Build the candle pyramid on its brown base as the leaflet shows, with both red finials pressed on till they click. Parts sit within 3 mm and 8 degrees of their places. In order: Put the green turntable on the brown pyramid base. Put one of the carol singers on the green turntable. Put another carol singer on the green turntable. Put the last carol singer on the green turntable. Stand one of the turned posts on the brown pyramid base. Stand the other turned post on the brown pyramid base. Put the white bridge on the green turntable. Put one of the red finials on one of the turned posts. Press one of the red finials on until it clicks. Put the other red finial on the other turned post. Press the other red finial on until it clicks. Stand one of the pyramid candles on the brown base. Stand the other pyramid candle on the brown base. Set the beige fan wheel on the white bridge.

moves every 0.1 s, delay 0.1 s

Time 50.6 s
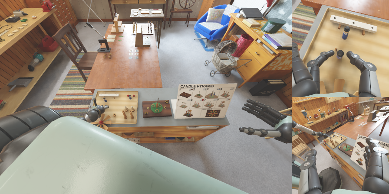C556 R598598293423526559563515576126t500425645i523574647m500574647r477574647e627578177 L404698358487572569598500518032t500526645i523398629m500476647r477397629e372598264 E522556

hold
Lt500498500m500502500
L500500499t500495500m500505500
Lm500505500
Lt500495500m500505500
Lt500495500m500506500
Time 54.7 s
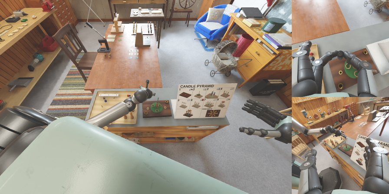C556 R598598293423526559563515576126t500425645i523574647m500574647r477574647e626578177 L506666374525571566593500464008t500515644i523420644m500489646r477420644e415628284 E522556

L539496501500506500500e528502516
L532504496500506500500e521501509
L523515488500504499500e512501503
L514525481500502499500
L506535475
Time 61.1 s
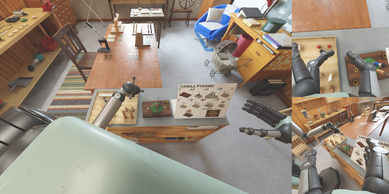C556 R598598293423526559563515576126t500425645i523574647m500574647r477574647e626578177 L475672380511584554599496486031t500525645i523398629m500476647r477398629e426634272 E522556

L447510500494490500500
L448510499494491500500
L447511499493491501500
L447510500493491501500e504500506
L447510500494490501500e501499509
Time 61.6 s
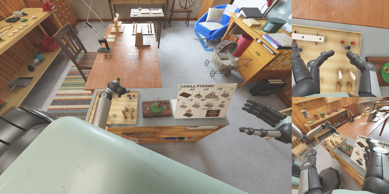C556 R598598293423526559563515576126t500425645i523574647m500574647r477574647e626578177 L447678379502590544600495504031t500525645i523398629m500476647r477398629e434636267 E522556

L447509500494490501500e500499510
L447510499494490501500e498498513
L447510499494491501500e493497515
L447510499494491501500e489496517
L450510500494491501500e486495517
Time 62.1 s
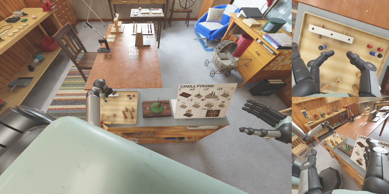C556 R598598293423526559563515576126t500425645i523574647m500574647r477574647e626578177 L418684379495594533598498522031t500525645i523398629m500476647r477398629e434635272 E522556

L460513499495493500500e484495513
L475515499497495500500e485496507
L488511499e490498502
L497505499
L500501499
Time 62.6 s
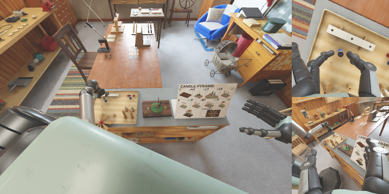C556 R598598292423526559563515576126t500425645i523574647m500574647r477574647e626578176 L403690378492596526595500531031t500525645i523398629m500476647r477398629e428633278 E522556

hold
hold
hold
L500501498
L501503497
L502507495
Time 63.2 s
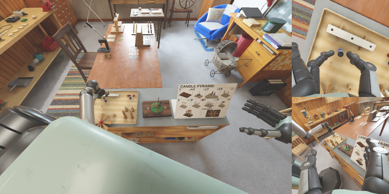C556 R598598293423526559563515576126t500425645i523574647m500574647r477574647e626578176 L403691378491596526595500531031t500525645i523398629m500476647r477398629e428633277 E522556

L502512494
L501517496
L499520498
L499516499
L499510500
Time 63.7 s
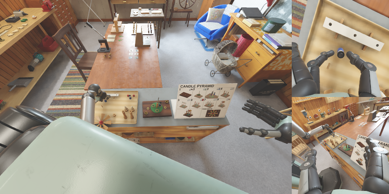C556 R598598293423526559563515576126t500425645i523574647m500574647r477574647e626578176 L404700376491596526595500531031t500525645i523398629m500476647r477398629e425633275 E522556

L499505500
L500501499
hold
Lt500499500m500502500
Lt500495500m500505500
Lm500505500
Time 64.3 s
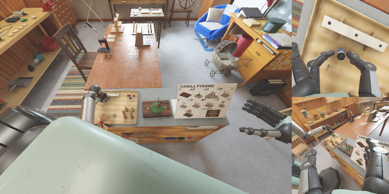C556 R598598293423526559563515576126t500425645i523574647m500574647r477574647e626578177 L404701376491596526595500531031t500525645i523398629m500476647r477398629e425633275 E522556

Lm500506500
Lt500495500m500506500
Lm500506500
Lt500496500m500506500
Lt500499500m500502499
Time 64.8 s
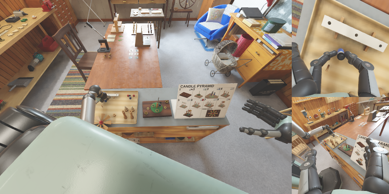C556 R598598293423526559563515576126t500425645i523574647m500574647r477574647e626578176 L404701376491596526595500531017t500519645i523398629m500484647r477398629e425633275 E522556

Lt500495498i500501501m500509496r500501501
Lt500491496i500505505m500515493r500506505
Lt500487495i500506505m500519491
Li500506505r500506505
Li500506505m500519492r500506505
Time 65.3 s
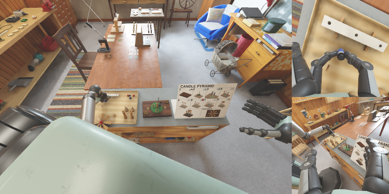C556 R598598293423526559563515576126t500425645i523574647m500574647r477574647e626578176 L404701376491596526595500531013t500518644i523401633m500486646r477402633e425633275 E522556

Li500507505r500507505
Li500507505r500507505
L500498499i500506504r500507504
L504489499500501500500i500506504r500507504
L511481498500503500500r500506504
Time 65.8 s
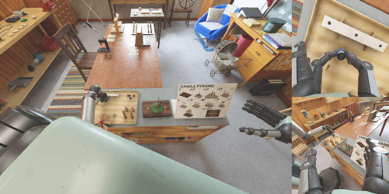C556 R598598293423526559563515576126t500425645i523574647m500574647r477574647e626578176 L404701376491596526595500531013t500517644i523410639m500486646r477411639e425633275 E522556

L527481498501507500500r500507503
L542487496500510500500
L549490495500512500500r500502501
L550491495500513500500r500503501e510502494
L549492494500513500500
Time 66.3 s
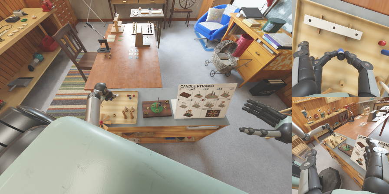C556 R598598293423526559563515576126t500425645i523574647m500574647r477574647e626578177 L421693375495596528599500517013t500517644i523415642m500486646r477420644e432635272 E522556

L548494492500513500500
L549495491500513500500
L549495490500513500500
L550497488500513499500
L548498486499513499500
